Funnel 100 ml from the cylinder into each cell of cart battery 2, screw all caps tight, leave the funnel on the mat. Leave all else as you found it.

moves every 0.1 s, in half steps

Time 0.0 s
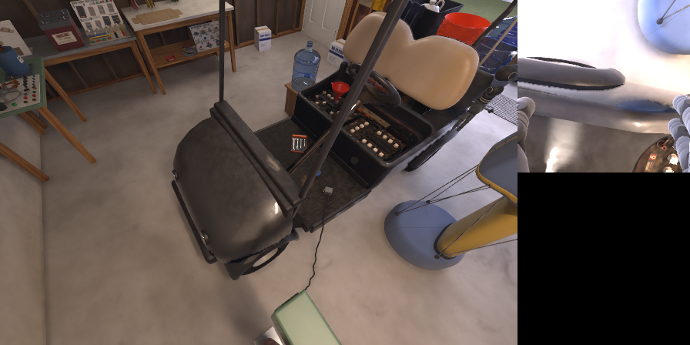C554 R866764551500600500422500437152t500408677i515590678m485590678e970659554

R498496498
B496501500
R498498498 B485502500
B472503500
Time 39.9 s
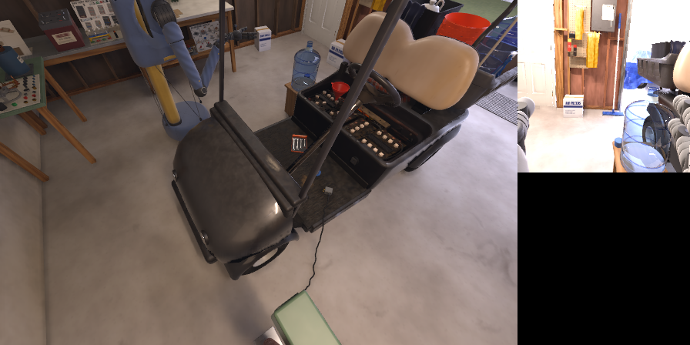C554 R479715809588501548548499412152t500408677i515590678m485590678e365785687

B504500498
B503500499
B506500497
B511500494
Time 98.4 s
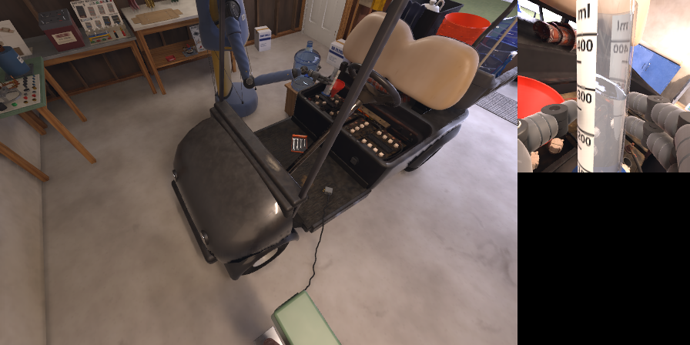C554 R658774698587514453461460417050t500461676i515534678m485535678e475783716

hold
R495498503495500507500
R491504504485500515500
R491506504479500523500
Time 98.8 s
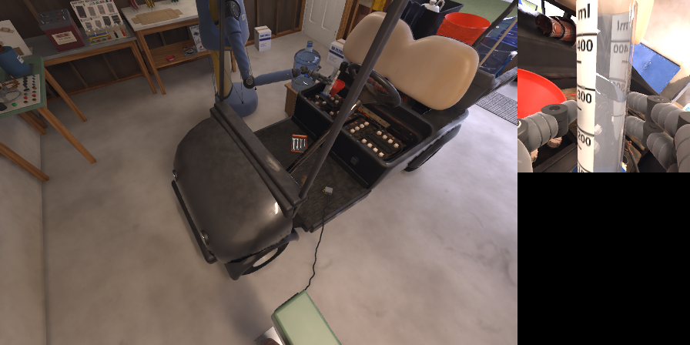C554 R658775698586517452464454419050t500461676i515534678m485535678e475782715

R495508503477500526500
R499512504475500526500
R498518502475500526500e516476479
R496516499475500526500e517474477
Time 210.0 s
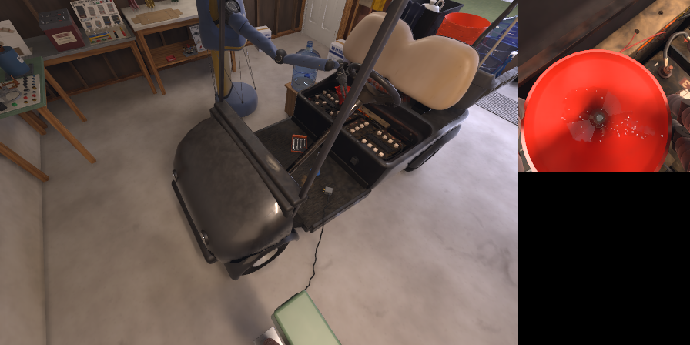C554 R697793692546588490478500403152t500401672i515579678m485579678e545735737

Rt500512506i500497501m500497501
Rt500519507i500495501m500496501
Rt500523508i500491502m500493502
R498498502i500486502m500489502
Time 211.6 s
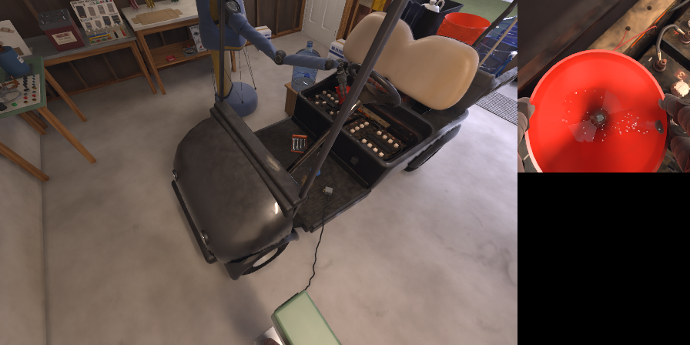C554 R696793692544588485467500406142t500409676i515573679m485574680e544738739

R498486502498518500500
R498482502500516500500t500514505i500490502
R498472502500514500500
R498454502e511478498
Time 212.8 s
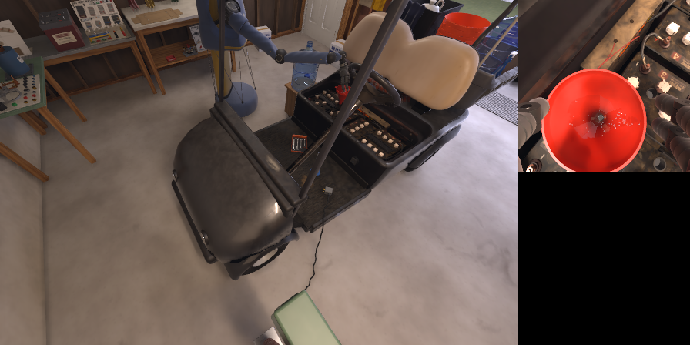C554 R696779692543588480458500409123t500425677i515570678m485571678e546736739

R497496504500496500500t500490500i500514500m500513500
R497498504500492500500t500482499i500516500m500516500
R498500502500492500500t500479495i500523494m500523494
R498502502500492500500t500479491i500524489m500524489
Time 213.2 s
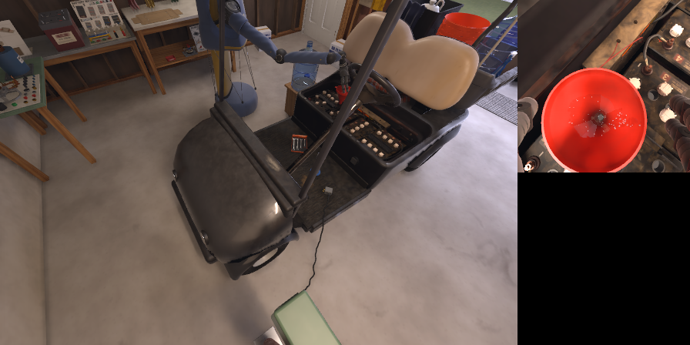C554 R696779692543588482462500408152t500408676i515589677m485589677e546736739

R497502504500492500500t500483491i500518490
R499502504500492500500
R499504504500492500500t500493496
R499504504500492500500t500499498
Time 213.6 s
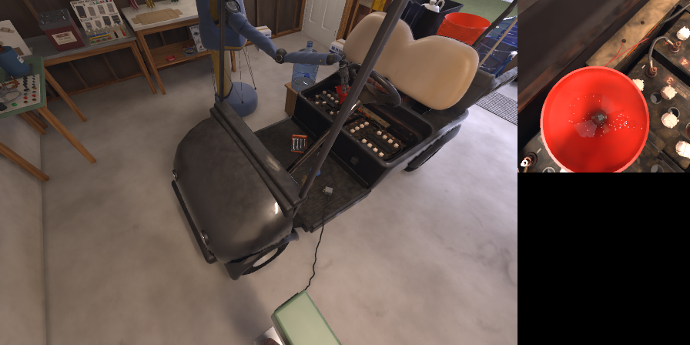C554 R697781693544588485468500405152t500391667i515606668m485607668e546735739

R497504504500492500500
R497504504500494500500t500501500
R499506504500494500500
R499506506500492498500
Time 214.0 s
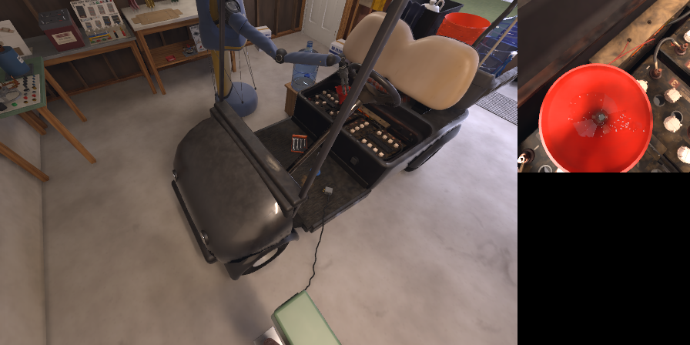C554 R697783693545589487473500404152t500392666i515607667m485607667e546735738

R499506506500492498500
R497506504500492500500
hold
hold
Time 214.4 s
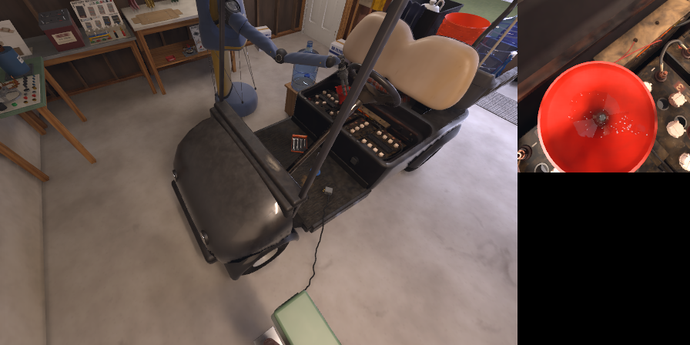C554 R697785694546588490478500402152t500392666i515607667m485607667e545735738

R500498502t500501501m500499501
R499516504498500502500t500509507i500491507m500491507
R497534504496500501500t500512508i500488508m500488508
R497540504494500501500t500514508i500488508m500487508
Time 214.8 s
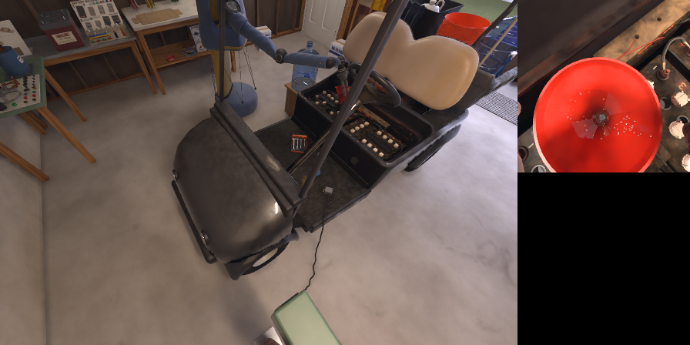C554 R697789694545589489478499402152t500398671i515601672m485601672e545735738

R498536502496500501500t500514505i500487506m500486506
R497520504t500510503i500488504m500487504
R495504503498500500500t500498499i500489502m500490502
R496496501t500489495i500488500m500488500
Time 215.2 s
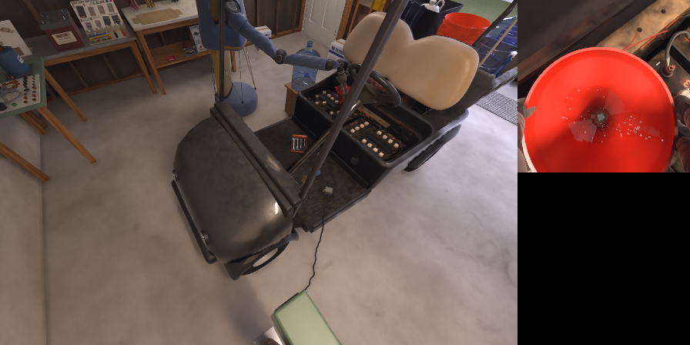C554 R697795694545589487478497403152t500409675i515586678m485585678e545737739

Ri500488500m500489500
Rt500503502i500498500m500499500
Rt500517508i500493502m500494502
Rt500524509i500489502m500490502
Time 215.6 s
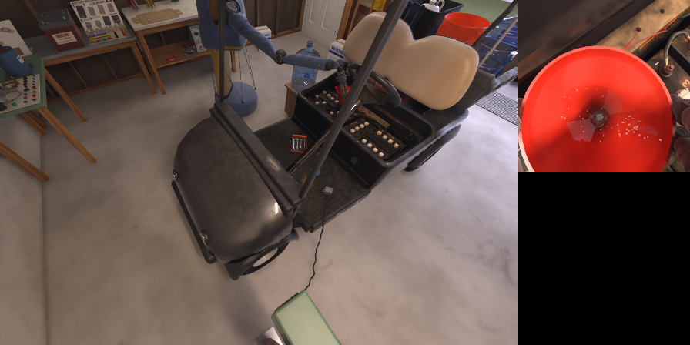C554 R697795694545589487478496403151t500405674i515579678m485578679e545737739

Rt500521507i500485502m500486502
Ri500484502
Rm500488502
hold
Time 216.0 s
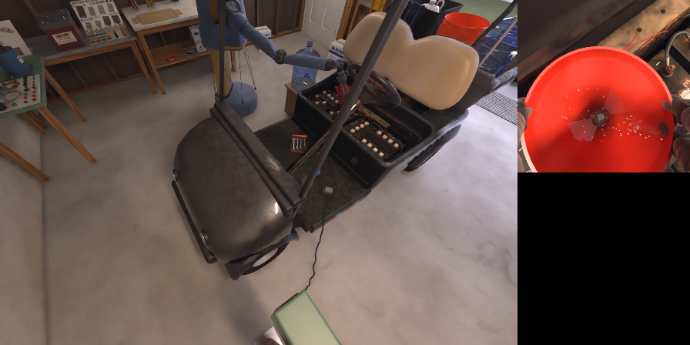C554 R697795694545589487478497402146t500408675i515578678m485576678e545737739

hold
hold
hold
R496496499500500498500
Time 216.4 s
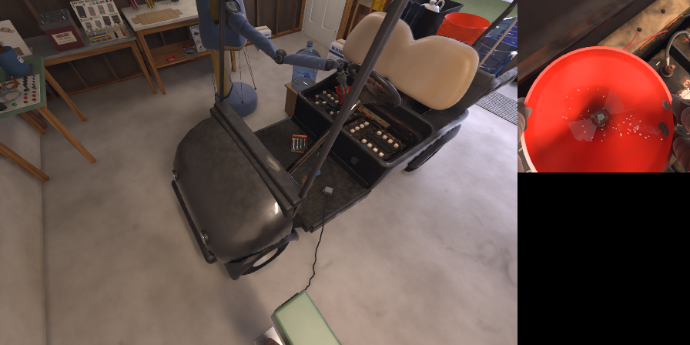C554 R697795694545589487478497402147t500407675i515578678m485576678e545737739

R495494495505500497500
R494494489507500497500
R494492489509500498500
R496492491509500498500
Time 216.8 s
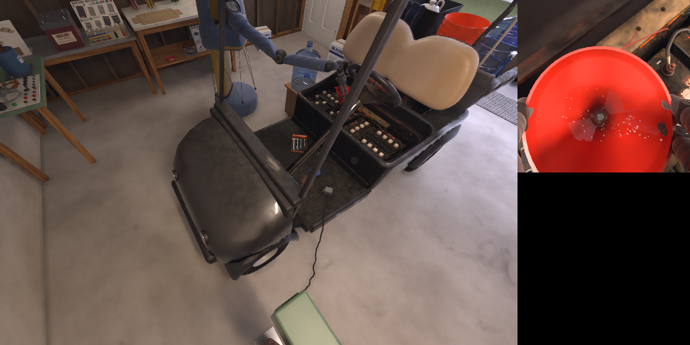C554 R696795692546588493478504403144t500409676i515577678m485574679e545736737

R497492493504500499500
R498494502t500514505i500485503m500489502
R498492510494500501500e502492498
R501492516485500501500
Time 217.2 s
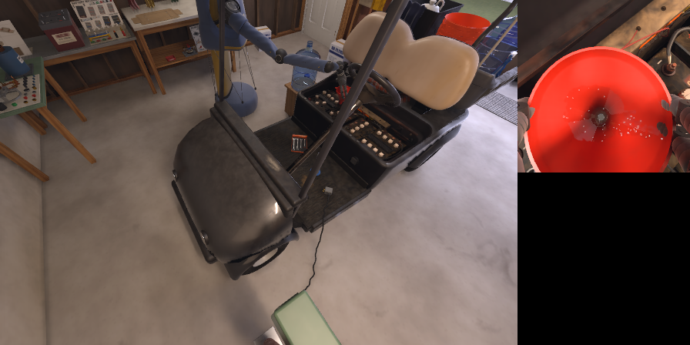C554 R696794691547588493478504403142t500410676i515576678m485574679e545735737

R502494521483500503500
R500496520487500504500
R499494514491500502500
R499492504
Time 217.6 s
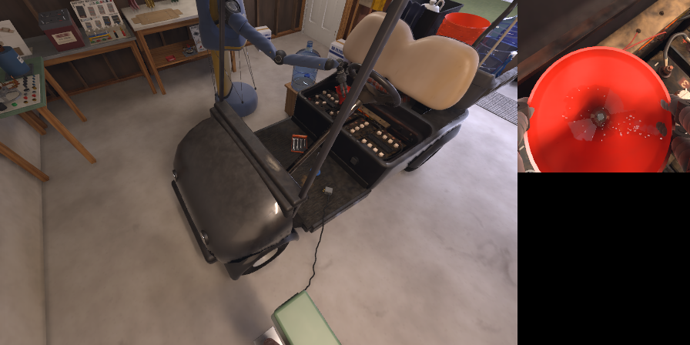C554 R697794694545588485478495403142t500410676i515576679m485573679e544738738

R497492495504500499500
R495492485511500496500
R493494482515500497500
R492494486513500498500
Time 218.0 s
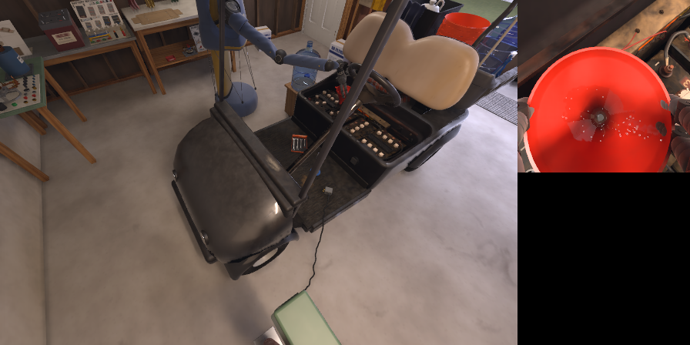C554 R696794692546588492478503403142t500410676i515576679m485573679e545735737

R495494493507500497500
R498494502500500500500t500513505
R498494510494500501500
R501492518487500502500
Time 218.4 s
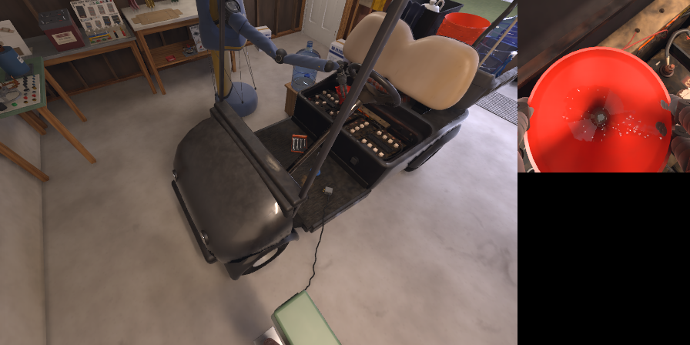C554 R696793691547588493478504403143t500409676i515576679m485573679e545735737

R502494521485500503500
R501494516487500504500
R498494512
R498492502
